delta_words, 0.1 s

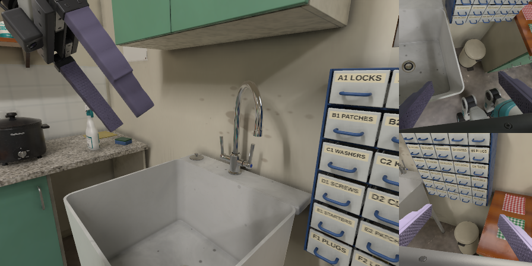R 387 43 -165, 30 53 79, 85 22 -47, 128. L -106 53 302, 54 84 4, 56 -33 -76, 125. Camera 1236, 0 26 97, 100 0 0

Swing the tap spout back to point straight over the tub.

R right 0 L right 28 down 8 away 21 tipaway 4 ccw 6 tipleft 1 close 7
